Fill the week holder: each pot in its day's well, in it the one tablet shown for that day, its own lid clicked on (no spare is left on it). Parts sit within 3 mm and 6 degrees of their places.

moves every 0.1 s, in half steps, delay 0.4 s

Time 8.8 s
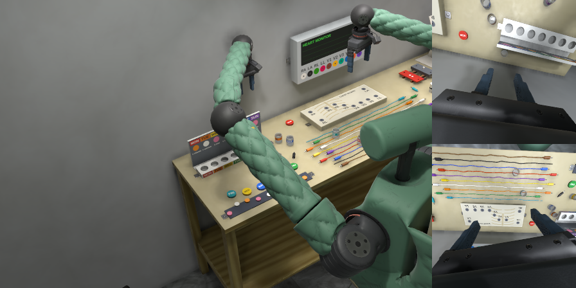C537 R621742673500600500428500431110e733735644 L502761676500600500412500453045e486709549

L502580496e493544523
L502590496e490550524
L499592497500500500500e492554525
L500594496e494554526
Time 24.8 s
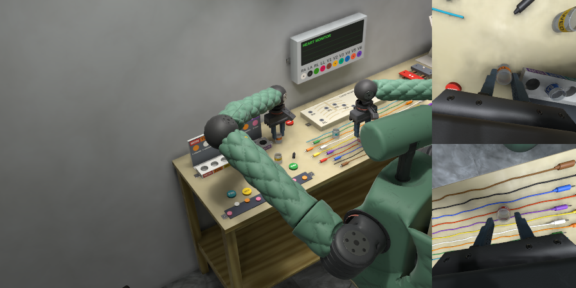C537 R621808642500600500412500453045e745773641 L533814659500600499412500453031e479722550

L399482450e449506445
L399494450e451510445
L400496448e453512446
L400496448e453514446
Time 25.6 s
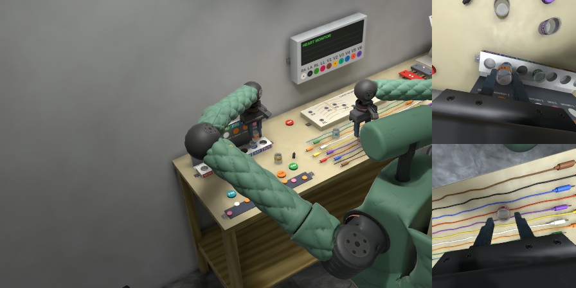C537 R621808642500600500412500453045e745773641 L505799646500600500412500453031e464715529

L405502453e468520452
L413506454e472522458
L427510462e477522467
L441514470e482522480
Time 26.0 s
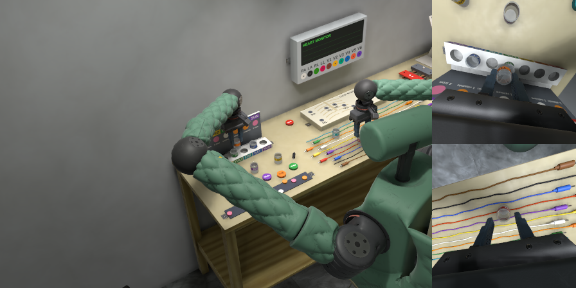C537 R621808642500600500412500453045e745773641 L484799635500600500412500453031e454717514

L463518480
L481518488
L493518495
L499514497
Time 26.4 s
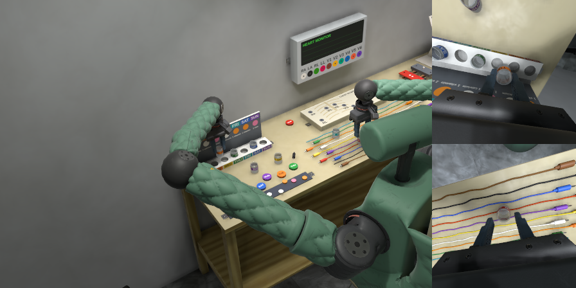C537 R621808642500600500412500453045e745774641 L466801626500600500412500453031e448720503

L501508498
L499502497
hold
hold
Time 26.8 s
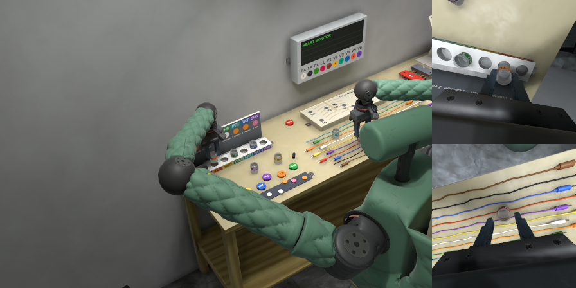C537 R621808642500600500412500453045e745774641 L460805624500600499412500453031e446722501

hold
R501510498 L501504498
R501522498 L501512498
R502528496 L501524498
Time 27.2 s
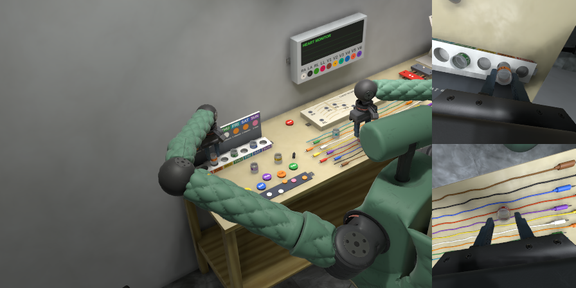C537 R621808642500600500412500453045e745774641 L460807624500600499412500453031e446723501

R502526496500500500483 L499530497e500516517
R499516497 L500524496
R499504497 L502510496502500501511
R501498498500500500495
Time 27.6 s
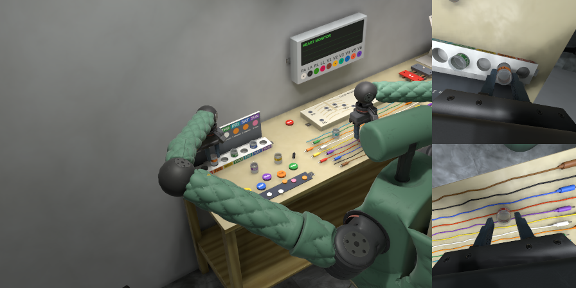C537 R621811642500600500412500453045e746774640 L460809624500600499412500453031e445724501

hold
hold
R499496497
R499482497
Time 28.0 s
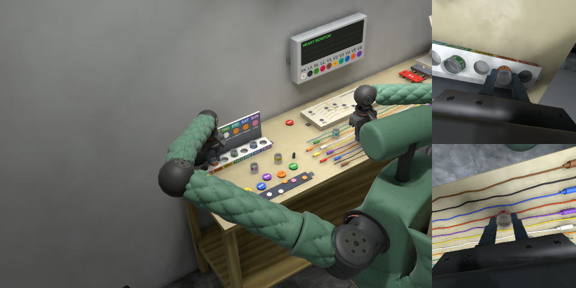C537 R621814642500600500412500453031e746775640 L460813624500600500412500453037e445725502

R499460497 L499492497
R497428497 L499474497
R487410495 L498452495
R450432490 L491438479
R409472485 L478442459500500500503e496482466
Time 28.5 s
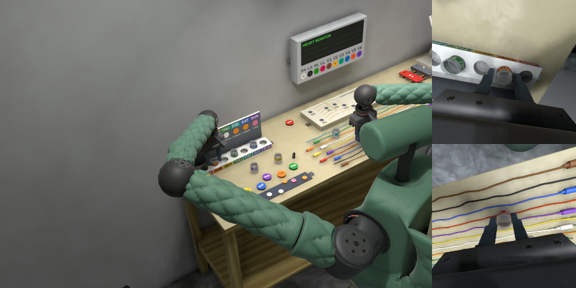C537 R621813642500600500412500453031e746775640 L460814624500600500412500453042e445726502

R385494481 L459462431e487488441
R380498481e381392564 L446486409e478502422
R385498481e379404554 L445500398e473512411
R386496482e374414550 L445500396e476514410
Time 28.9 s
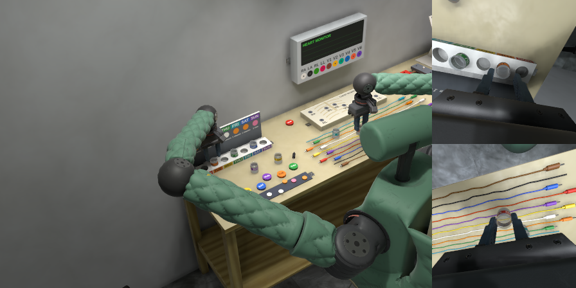C537 R617799642500600500412500453031e741767645 L460806622500600500412500452042e445723499

R386498482e368426543 L445500396e478518411
R386498482e366436536 L445500402e483520413
R384498483e362442530 L444500404e487522415
R384496483e362450526 L449500408e489522420
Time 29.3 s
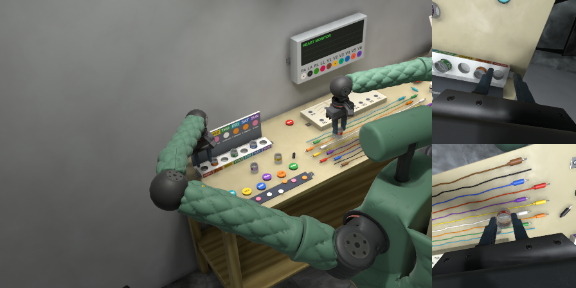C537 R593799638501600500412501453031e717745658 L450802606500600500412500453045e441721482

R384496483e362458520 L457500420e492520434
R386498484e365466512 L465498436e495518453
R384498483e363472507 L476498453e496516468
R386498484e367480504 L485498468e498512484
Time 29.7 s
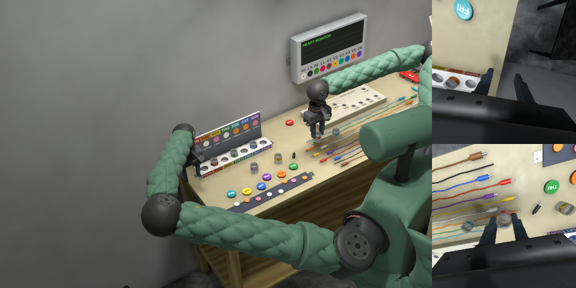C537 R566799634501600500412501453031e684728666 L437803583500600500412500453045e438725455

R388496484e371484499 L493498484
R389498485e375490494
R389496485e376496491
R389498485e378502487
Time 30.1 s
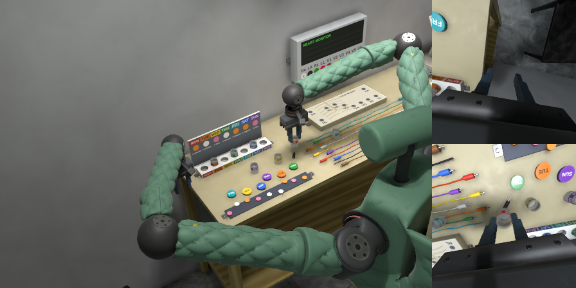C537 R545799631501600500412501453031e664722667 L431803572500600500412500453045e437728446

R388496484e378504483 L504494500
R390498483e382508478
R389496485e383512474
R389498485e385516470
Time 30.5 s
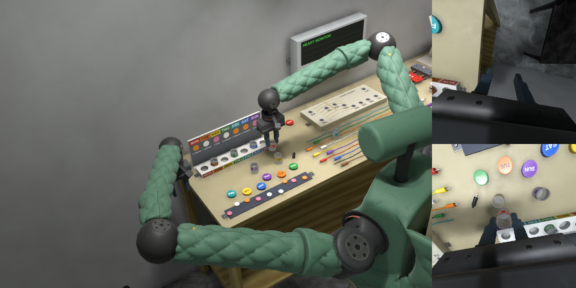C537 R521799628501600500412501453031e639718666 L430803570500600500412500453045e437728444

R389498485e386518467
R389498485
R391496486
R391496486e389530455
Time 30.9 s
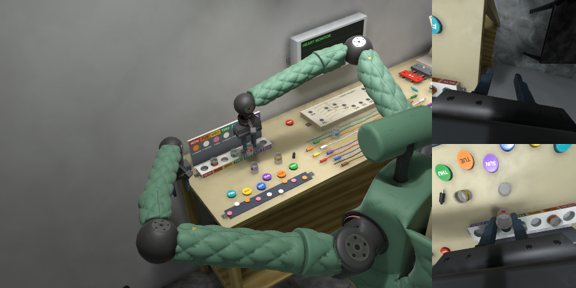C537 R494799624501600500412501453031e610718659 L430803570500600500412500453045e437728444

R395496487e393530450
R403498489e400530448
R424508491e418534458
R451518493e440538473
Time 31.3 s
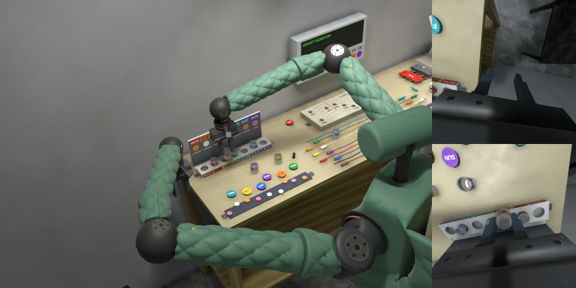C537 R473799621501600499412501453031e593721653 L430803570500600500412500453045e437728444

R478522500e462536487
R496524500
R504520502
R504516502
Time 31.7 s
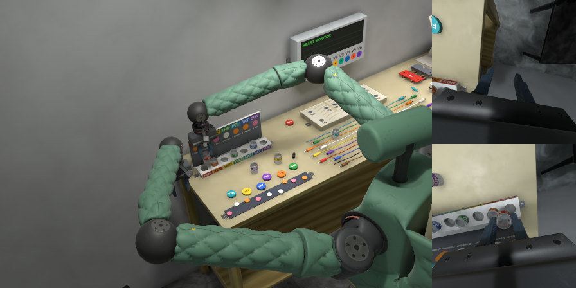C537 R452800618501600500412501453031e575724643 L430803570500600500412500453045e437727445

R502508501
R503504499
hold
hold
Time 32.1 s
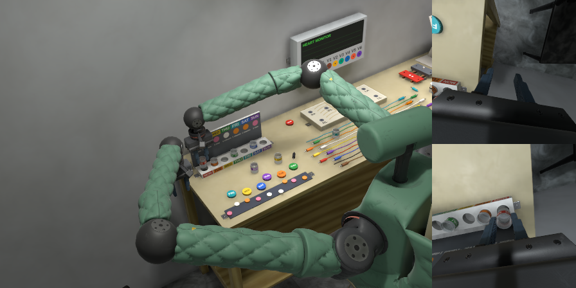C537 R449805618500600500412500453031e572728642 L430803570500600500412500453045e438728445

hold
hold
R504496502
R506496502 L504496502
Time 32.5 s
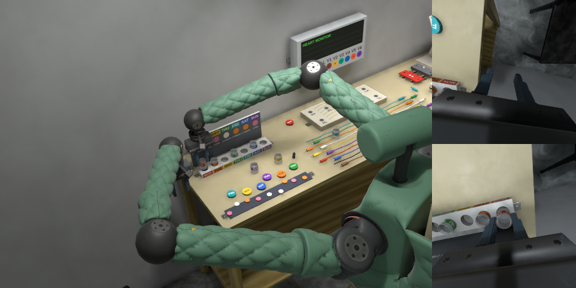C537 R449807617500600500412500453031e572729642 L430803570500600500412500452045e437728444

hold
hold
hold
R504504500
R504512500
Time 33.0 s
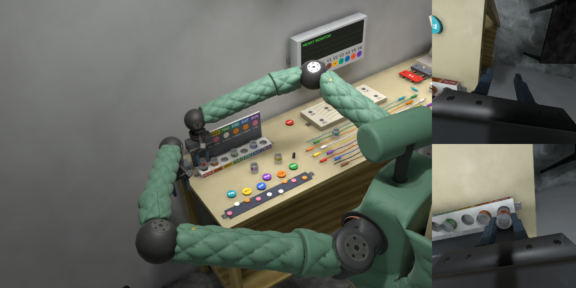C537 R449807618500600500412500453031e572729643 L430803570500600500412500453045e437728445

R504522500
R503526499
R503520499
R503508499500500500511
Re486508492 L504496500
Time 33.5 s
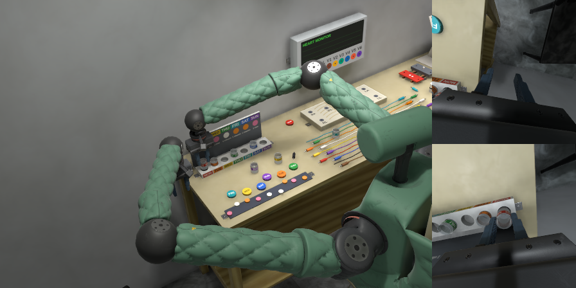C537 R450808618500600500412500453031e572730643 L430803570500600500412500453045e437728445

hold
hold
R503496499
R502478501
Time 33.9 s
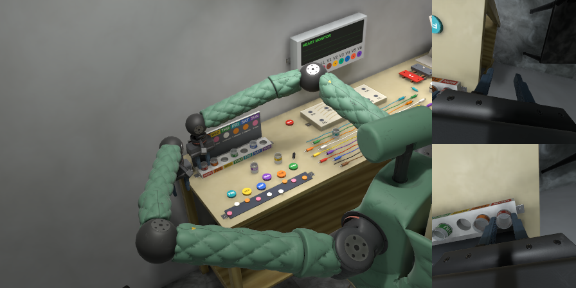C537 R450813618501600500412500453039e572732644 L430803570500600500412500453045e437728445

R504458500
R518440499
R535438495500500500503
R565456494e542476519
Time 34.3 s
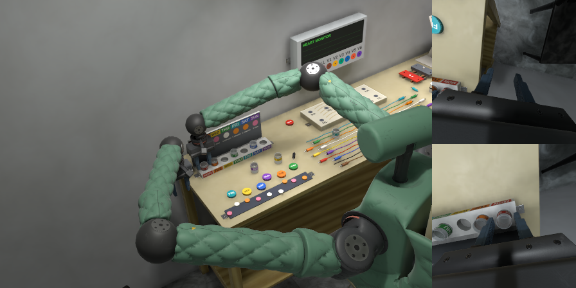C537 R450813618501600500412500453042e572731643 L430803570500600500412500453045e437727445

R592486492e561478531
R608504490
R609508488500500500500
R607508485e572494536
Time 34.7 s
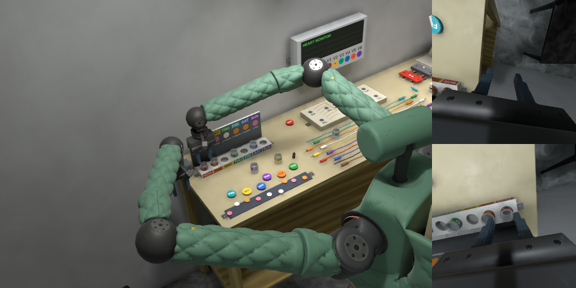C537 R453803617501600500412501453042e575726644 L430803570500600500412500453045e437727445

R607506485e570492531
R600508487e564500528
R593508490e559504526
R577510492e546508521
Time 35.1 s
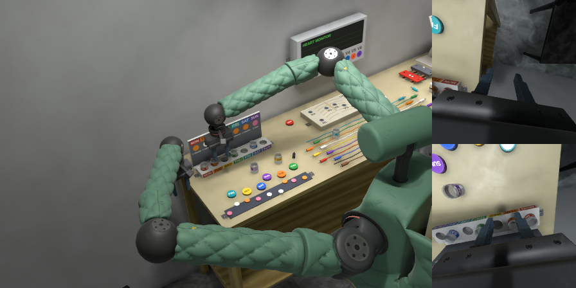C537 R475803615500600500412500453045e596720654 L430803570500600500412500453045e437727445

R561510493e534508516
R543510494e521510513
R529508497e509514510
R516508498e498512506
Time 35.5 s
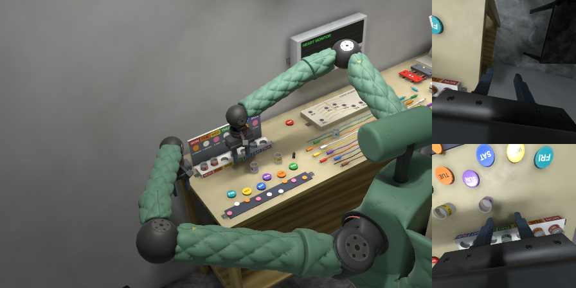C537 R495805613500600500412500453045e610718659 L430803570500600500412500452045e437728445

R507506499
hold
R502500501
hold
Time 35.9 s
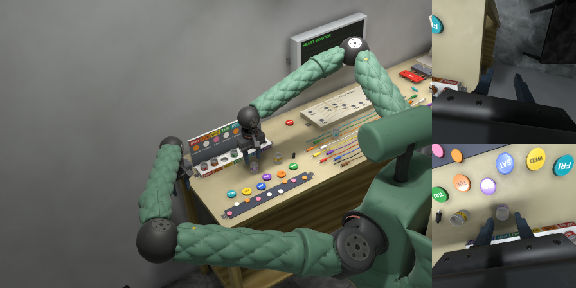C537 R503807612500600500412500453045e615718661 L430803570500600500412500453045e437728445

hold
R503508499
R503522499
R503530499
